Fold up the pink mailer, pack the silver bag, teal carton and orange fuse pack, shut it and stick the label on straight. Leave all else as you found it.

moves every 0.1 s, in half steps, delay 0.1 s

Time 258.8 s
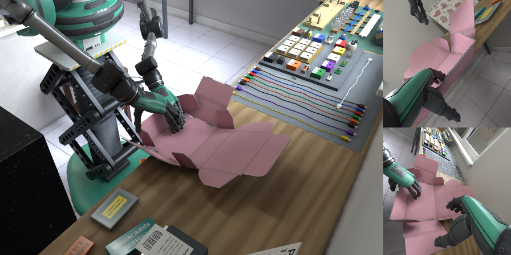C542 R481648420504600501593496537079t516500624i521592625m504594625r487595621l472595607e398543408 L483690469516598486446521582092t515507625i521401626m504399625r488399621l472400605e462650581

R535518471503484486500t500514500i500487500m500488500r500487500l500488501 L529514485506500504500
R535518469503484486500t500512500i500488500m500488500r500488500l500488500 L537516483i500499500m499506502
R537518469503484486500t500511500i500489500m500488500r500488500l500489500 L539516481i500498499m498501501
R539518469502484488500t500509500i500495500m500494500r500495500l500495500 L535518483m497496501
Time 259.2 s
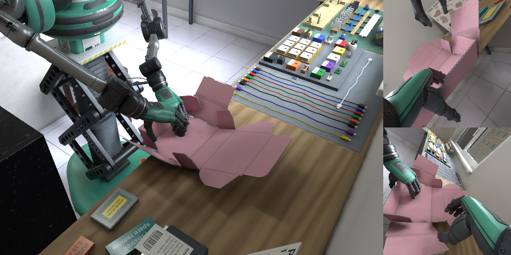C542 R488652414513599504587487548049t515515624i521577625m504580625r487579621l472581609e398555402 L487690465516598486447521582085t515507624i522401626m506413624r488399621l472400605e464650577

R537518469502484488500t500502500i500496500m500495500r500495500l500495500 L530518487508500504500m497492502
R537518469503484486500t500503500m500497500 L520518495t501500500m497489503
R535520469503484486500t500502499i500497499m500499500e538530503 L512522498m498485503
R531518473502486490500t501511498i500493499m500497500e555504516 L508526502m498484503
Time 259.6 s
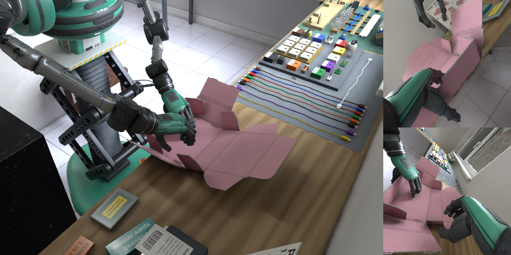C542 R496655408522597507579478558035t515521625i521571625m504572625r487572621l472574609e401567399 L492690462515598486447520583085t515507624i522400625m504414623r488399621l472400605e467650574

R527510479500490492500t500503500i500499500m500499500e553492520 L506530504m499484502
R519506485500494494500t501507499i500497500m500498500e538498513 L504528504i499500500m500488502
Rt500495501i500504501m500501500e518498507 Lm500492502
Li499502501m501497502
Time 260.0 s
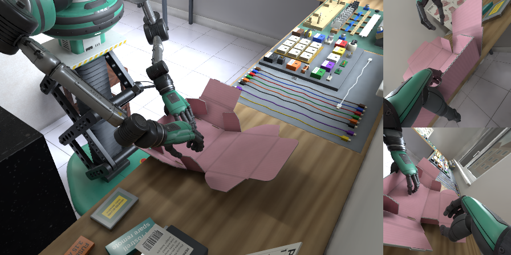C542 R501657404527596510572473563026t515527624i521567625m504570625r487571621l472573609e411567403 L493691462516598486447521582095t515507624i522398625m502397624r488399621l472400605e467650574

Lm501502502
Lt499500500i500505502m502504502
Lm502506502
R500498498500502500500 Li500506502m502507502
